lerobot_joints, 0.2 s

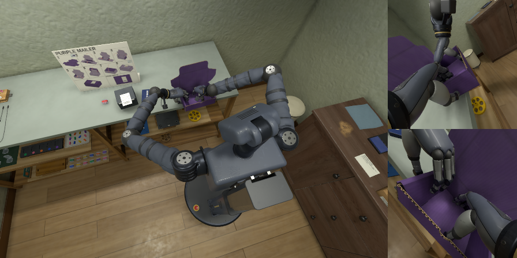R joints 106 15 -124 98 57 -44 84, 570 10 816, 2 1 -100, 94 35 2, 93, tips 15 -7 124, 21 101 125, 4 101 125, -12 102 122, -28 101 104. L joints 68 46 -75 83 -54 54 112, 562 119 835, 4 -34 -94, -9 93 -35, 29, tips 15 -28 124, 21 -72 125, 4 -73 125, -13 -73 121, -28 -70 109. Torso joints 588. Base. Camera -113 254 1810, 42 -14 -90, -27 -96 2
{"right_j1.pos": 105.7, "right_j2.pos": 14.8, "right_j3.pos": -124.5, "right_j4.pos": 97.6, "right_j5.pos": 57.1, "right_j6.pos": -44.2, "right_j7.pos": 83.8, "right_grip.pos": 97, "right_thumb_x.pos": 15.4, "right_thumb_y.pos": -7.1, "right_thumb_z.pos": 123.8, "right_index_x.pos": 20.8, "right_index_y.pos": 101.3, "right_index_z.pos": 125.3, "right_middle_x.pos": 4.1, "right_middle_y.pos": 101.4, "right_middle_z.pos": 125.2, "right_ring_x.pos": -12.4, "right_ring_y.pos": 101.9, "right_ring_z.pos": 121.7, "right_little_x.pos": -28.0, "right_little_y.pos": 100.8, "right_little_z.pos": 104.1, "left_j1.pos": 67.9, "left_j2.pos": 45.9, "left_j3.pos": -74.8, "left_j4.pos": 82.9, "left_j5.pos": -53.9, "left_j6.pos": 54.5, "left_j7.pos": 112.4, "left_grip.pos": 31, "left_thumb_x.pos": 15.5, "left_thumb_y.pos": -27.7, "left_thumb_z.pos": 123.6, "left_index_x.pos": 21.3, "left_index_y.pos": -71.6, "left_index_z.pos": 125.4, "left_middle_x.pos": 4.0, "left_middle_y.pos": -72.6, "left_middle_z.pos": 125.4, "left_ring_x.pos": -12.8, "left_ring_y.pos": -72.5, "left_ring_z.pos": 121.0, "left_little_x.pos": -27.5, "left_little_y.pos": -70.2, "left_little_z.pos": 109.3, "t1.pos": 587.5, "forward.pos": 0.0, "left.pos": 0.0, "turn_left.pos": 0.0}

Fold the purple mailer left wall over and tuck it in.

{"right_j1.pos": 104.6, "right_j2.pos": 14.4, "right_j3.pos": -125.1, "right_j4.pos": 96.7, "right_j5.pos": 58.5, "right_j6.pos": -43.6, "right_j7.pos": 82.8, "right_grip.pos": 81, "right_thumb_x.pos": 16.5, "right_thumb_y.pos": -3.2, "right_thumb_z.pos": 124.7, "right_index_x.pos": 20.8, "right_index_y.pos": 101.3, "right_index_z.pos": 125.3, "right_middle_x.pos": 4.8, "right_middle_y.pos": 90.2, "right_middle_z.pos": 126.9, "right_ring_x.pos": -12.8, "right_ring_y.pos": 102.7, "right_ring_z.pos": 121.5, "right_little_x.pos": -28.2, "right_little_y.pos": 101.3, "right_little_z.pos": 103.7, "left_j1.pos": 68.9, "left_j2.pos": 45.6, "left_j3.pos": -75.7, "left_j4.pos": 82.2, "left_j5.pos": -55.0, "left_j6.pos": 55.4, "left_j7.pos": 113.4, "left_grip.pos": 18, "left_thumb_x.pos": 15.5, "left_thumb_y.pos": -34.7, "left_thumb_z.pos": 122.6, "left_index_x.pos": 20.3, "left_index_y.pos": -64.6, "left_index_z.pos": 124.4, "left_middle_x.pos": 4.0, "left_middle_y.pos": -67.6, "left_middle_z.pos": 124.4, "left_ring_x.pos": -12.8, "left_ring_y.pos": -71.1, "left_ring_z.pos": 121.4, "left_little_x.pos": -27.6, "left_little_y.pos": -67.2, "left_little_z.pos": 109.3, "t1.pos": 586.7, "forward.pos": 0.0, "left.pos": 0.0, "turn_left.pos": 0.0}
